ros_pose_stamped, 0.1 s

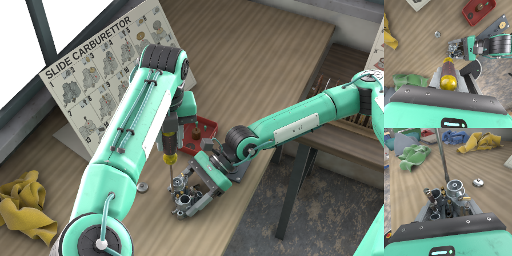R 561 -60 20, 28 84 -47, 95 -32 0, 75. L 573 -42 255, -5 4 -100, -67 -74 0, 31. Base. Camera 139 433 1053, 40 -51 -76, -79 -61 -1
right_pose: {position: {x: 0.5607, y: -0.0600, z: 0.0201}, orientation: {x: -0.696, y: -0.500, z: -0.418, w: 0.302}}
right_gripper: {position: 0.0750}
left_pose: {position: {x: 0.5732, y: -0.0424, z: 0.2550}, orientation: {x: -0.933, y: 0.358, z: 0.030, w: 0.012}}
left_gripper: {position: 0.0307}
base: {forward: 0.0000, left: 0.0000, turn_left: 0.000}

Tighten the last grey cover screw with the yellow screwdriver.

right_pose: {position: {x: 0.5608, y: -0.0602, z: 0.0200}, orientation: {x: -0.696, y: -0.501, z: -0.418, w: 0.301}}
right_gripper: {position: 0.0652}
left_pose: {position: {x: 0.5735, y: -0.0430, z: 0.2541}, orientation: {x: -0.827, y: 0.562, z: 0.027, w: 0.019}}
left_gripper: {position: 0.0000}
base: {forward: -0.0001, left: 0.0002, turn_left: 0.000}
